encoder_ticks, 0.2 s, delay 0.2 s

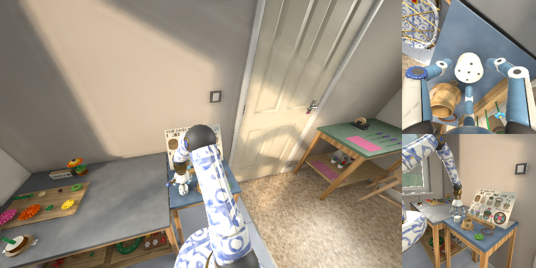R joints 2 42 7 107 -9 31 20, 509 30 48, 0 0 -100, 99 -15 0, 72, tips 0 -44 146, 38 22 147, -39 23 147. Torso joints 510. Base. Camera 21 117 810, 74 -32 -59, -39 -92 0
2071,2524,2130,3270,1947,2402,2270,72,0,-44,146,38,22,147,-39,23,147,510,0,0,2048

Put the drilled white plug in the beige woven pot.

2068,2534,2127,3270,1945,2389,2271,56,0,-36,146,30,17,147,-31,18,147,511,0,0,2048
